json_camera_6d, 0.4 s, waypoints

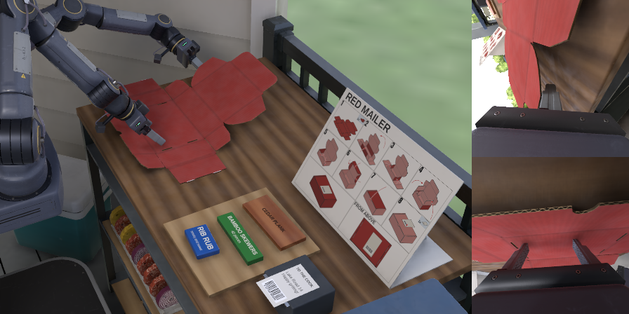R -242 -74 1965, 52 45 72, -47 -55 69, 90. L -95 -275 2186, 70 70 -11, -10 25 96, 0. Base. Camera 2043, 1 -78 -62
{"right": {"position": [-0.242, -0.074, 1.965], "rotation": [-0.707, 0.703, 0.074, -0.475, -0.550, 0.688], "gripper": 0.090}, "left": {"position": [-0.095, -0.275, 2.186], "rotation": [-0.703, 0.667, -0.245, -0.097, 0.252, 0.963], "gripper": 0.000}, "base": [0.000, 0.000, 0.000]}

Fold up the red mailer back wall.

{"right": {"position": [-0.241, -0.064, 1.973], "rotation": [-0.717, 0.695, 0.060, -0.474, -0.549, 0.689], "gripper": 0.090}, "left": {"position": [-0.091, -0.278, 2.146], "rotation": [-0.736, 0.597, -0.320, 0.016, 0.487, 0.873], "gripper": 0.000}, "base": [0.000, 0.000, 0.000]}
